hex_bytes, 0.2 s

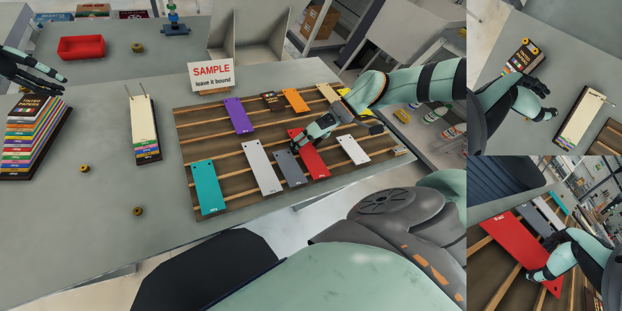R 255 403 279, 0 100 0, -95 0 -32, 53, tips 15 3 104, 17 70 105, 3 69 105. L -368 278 326, 71 69 14, 70 -71 -3, 30, tips 13 -18 104, 20 -60 106, 5 -61 105. Base. Head -26 49. Camera 426, 8 86 50, 100 -9 0

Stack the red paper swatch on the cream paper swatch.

7F6808758800800800859800800800800800800800800800800800800800800800A05800800800800800800800800800800800800800800
